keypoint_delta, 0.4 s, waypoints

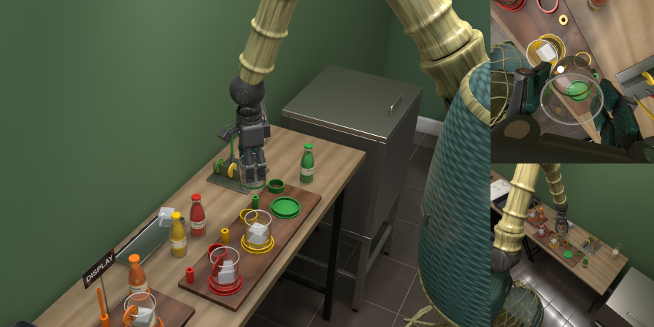R 19 889 1265, 6 100 1, -20 0 98, 69. Base. Camera 1946, 0 57 82, 100 0 0

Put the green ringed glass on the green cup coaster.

R574530558499501510506500492 B500500500
